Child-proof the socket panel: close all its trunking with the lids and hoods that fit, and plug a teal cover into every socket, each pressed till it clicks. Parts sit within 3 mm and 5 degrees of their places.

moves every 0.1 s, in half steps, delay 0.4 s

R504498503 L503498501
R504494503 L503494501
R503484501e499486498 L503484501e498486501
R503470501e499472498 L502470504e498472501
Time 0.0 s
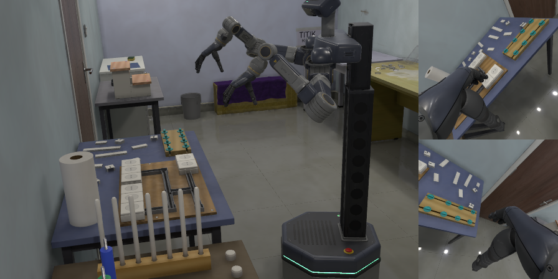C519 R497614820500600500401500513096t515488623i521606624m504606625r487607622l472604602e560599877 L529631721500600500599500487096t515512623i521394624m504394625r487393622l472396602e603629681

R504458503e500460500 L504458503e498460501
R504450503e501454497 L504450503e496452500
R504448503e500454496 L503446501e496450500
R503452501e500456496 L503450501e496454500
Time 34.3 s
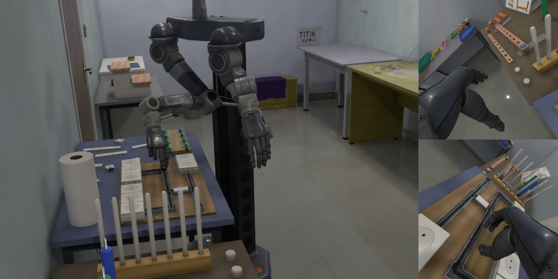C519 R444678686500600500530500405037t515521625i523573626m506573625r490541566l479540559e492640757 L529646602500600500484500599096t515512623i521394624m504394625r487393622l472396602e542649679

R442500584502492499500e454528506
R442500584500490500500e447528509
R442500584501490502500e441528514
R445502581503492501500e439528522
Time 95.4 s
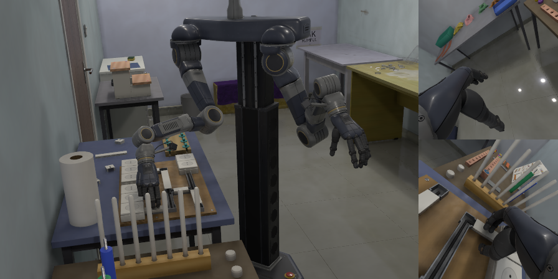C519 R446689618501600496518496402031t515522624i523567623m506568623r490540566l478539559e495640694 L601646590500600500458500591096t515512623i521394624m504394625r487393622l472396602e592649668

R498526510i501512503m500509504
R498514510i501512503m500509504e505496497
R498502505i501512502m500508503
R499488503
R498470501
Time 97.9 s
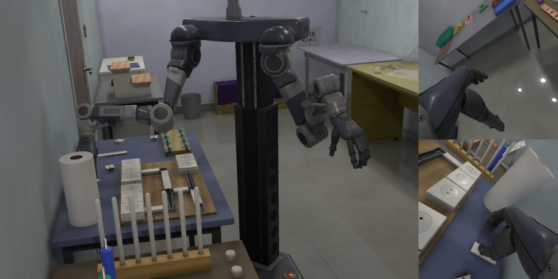C519 R378679665501600500512500401037t515521624i524573626m506573625r490540566l478539559e446631688 L601646590500600500458500591096t515512623i521394624m504394625r487393622l472396602e592649668

hold
hold
hold
hold
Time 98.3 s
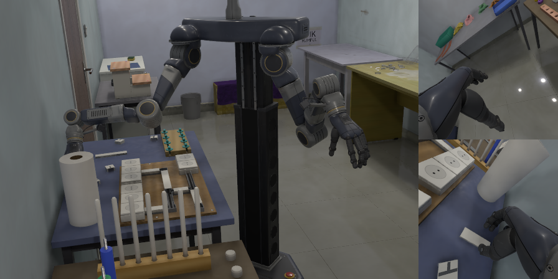C519 R370684666501600500511500401037t515521624i524573626m506573625r490540566l478539559e439629691 L600645590500600500458500591096t515512623i521394624m504394625r487393622l472396602e592649668

hold
R499516503
R499536503
R501546502501500502500
R500544500
R501534502
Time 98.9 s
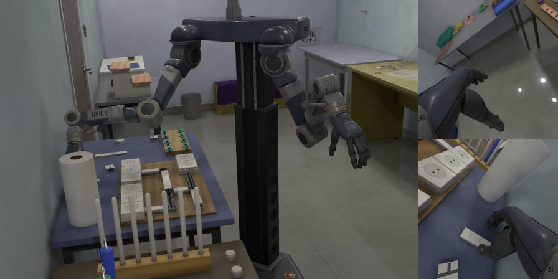C519 R370684666500600499511499401037t515521624i524573626m506573625r490540566l478539559e439630692 L600645590500600500458500591096t515512623i521394624m504394625r487393622l472396602e592649668

R501522502
R501510502
hold
hold
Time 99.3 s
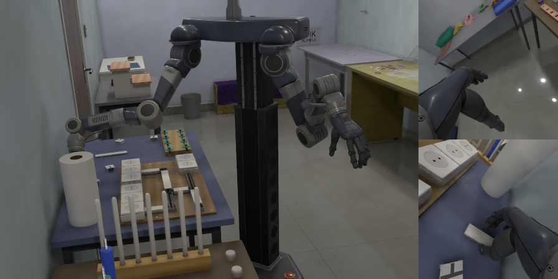C519 R370694666500600500511500401037t515521624i524573626m506573625r490540566l478539559e438632694 L600645590500600500458500591096t515512623i521394624m504394625r487393622l472396602e592649668

hold
Rt500505500i500495500m500495500
hold
Ri500494500m500495500
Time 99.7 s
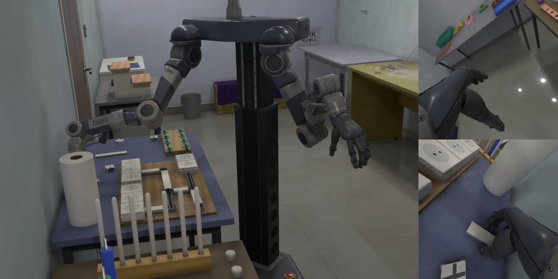C519 R370696666499600500511500401037t515521624i524572626m506573625r490540566l478539559e438632695 L601646590500600500458500591096t515512623i521394624m504394625r487393622l472396602e592649668

Rt500505500i500494500m500495500
Ri500494500m500495500
Rt500505500i500493500m500495500
Rt500501500i500497500m500499500
Rt500508498i499496499m500497499
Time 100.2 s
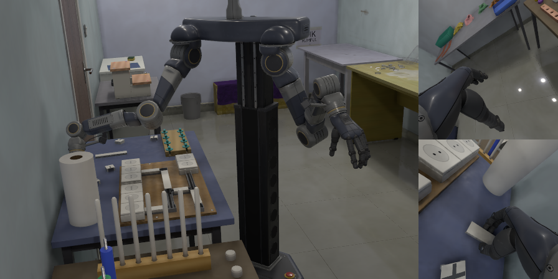C519 R370696666499600500511500401028t515524625i524567626m506567625r490540566l478539559e438632694 L601646590500600500458500591096t515512623i521394624m504394625r487393622l472396602e592649668

Rt501515496i499493497m500495497r500500497l501501498
Rt501520494i499491496m500492496
Rr500500497l501501497
Ri499490497m500491497r500500497
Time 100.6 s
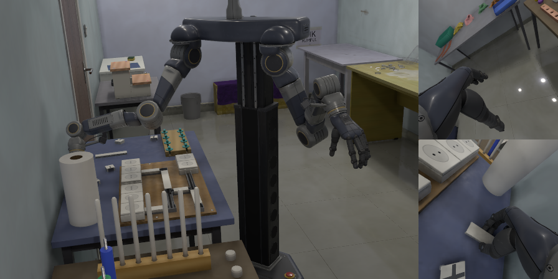C519 R370696665499600500511500401025t515525625i524565626m506565626r490540566l478539559e438632694 L601646590500600500458500591096t515512623i521394624m504394625r487393622l472396602e592649668

Rr500500497l500500498
Rm499491497r500500497l500500498
hold
R501492502r500501497l500501498
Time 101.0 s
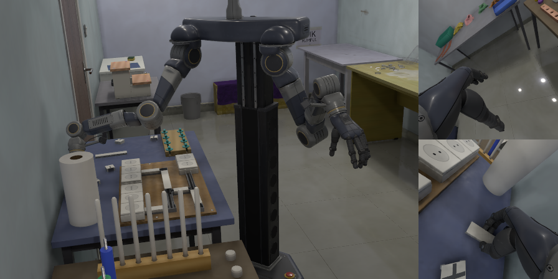C519 R370696666499600500511500401023t515527624i524565625m507565625r490540562l479540556e438632694 L601646590500600500458500591096t515512623i521394624m504394625r487393622l472396602e592649668

R501474502
R506448499500504500500
R514426498500510500500t502518495r500501498l500501498e526492470
R527430492500520500500
R536452488499530498500
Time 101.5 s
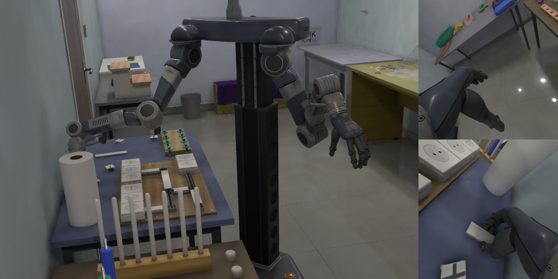C519 R370695666499600500511500401023t515527624i524565625m506565625r490541559l479540554e439632694 L600646590500600500458500591096t515512623i521394624m504394625r487393622l472396602e592649668

R542474487499534498500r499501499
R544484486500534500500
R544490486500536500500
R542496487500536500500e574512494
